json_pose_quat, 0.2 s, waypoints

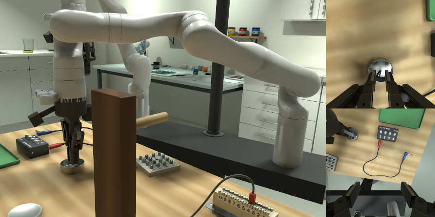R 495 -224 230, 0 0 -100, 0 -100 0, 85. L 639 -76 47, 1 0 -100, -41 -91 0, 20. Camera 1087 494 347, -81 -54 -25, -56 83 3
{"right": {"position": [0.495, -0.224, 0.230], "rotation": [0.000, -1.000, 0.000, 0.000], "gripper": 0.085}, "left": {"position": [0.639, -0.076, 0.047], "rotation": [0.001, -0.977, 0.211, -0.003], "gripper": 0.020}}

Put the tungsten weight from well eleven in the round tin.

{"left": {"position": [0.639, -0.074, 0.076], "gripper": 0.056}}
